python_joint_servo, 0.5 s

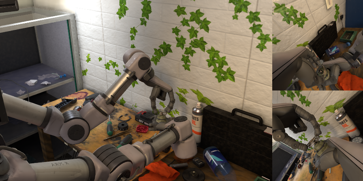R joints 53 -19 35 66 -66 7, 621 177 853, -47 87 -15, 88 44 -15, 3, tips 28 65 99, 26 105 125, 5 60 123, -11 54 122, -40 102 103. L joints 49 -11 81 3 -100 1, 656 145 921, -13 -15 -98, -98 18 10, 35, tips 15 -21 124, 23 -71 125, 5 -71 125, -12 -42 56, -28 -39 51. Torso joints 328. Base. Camera 97 -654 1462, 44 79 -43, 86 -50 -3
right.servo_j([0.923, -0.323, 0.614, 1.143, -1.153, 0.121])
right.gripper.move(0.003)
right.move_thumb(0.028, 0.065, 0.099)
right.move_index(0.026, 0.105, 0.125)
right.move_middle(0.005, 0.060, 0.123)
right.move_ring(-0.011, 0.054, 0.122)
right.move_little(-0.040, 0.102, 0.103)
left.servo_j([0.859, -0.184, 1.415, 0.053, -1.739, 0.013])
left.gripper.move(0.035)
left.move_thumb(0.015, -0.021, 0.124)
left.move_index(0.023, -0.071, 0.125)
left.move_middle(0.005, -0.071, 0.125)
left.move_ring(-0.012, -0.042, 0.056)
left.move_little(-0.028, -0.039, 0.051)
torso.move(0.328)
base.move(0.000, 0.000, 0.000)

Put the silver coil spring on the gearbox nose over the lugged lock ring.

right.servo_j([0.925, -0.323, 0.613, 1.141, -1.152, 0.120])
right.gripper.move(0.000)
right.move_thumb(0.029, 0.084, 0.074)
right.move_index(0.026, 0.104, 0.124)
right.move_middle(0.005, 0.052, 0.120)
right.move_little(-0.040, 0.102, 0.104)
left.servo_j([0.837, -0.185, 1.417, 0.050, -1.720, 0.008])
left.gripper.move(0.020)
left.move_thumb(0.016, -0.033, 0.122)
left.move_index(0.023, -0.065, 0.124)
left.move_middle(0.005, -0.064, 0.123)
left.move_little(-0.027, -0.039, 0.051)
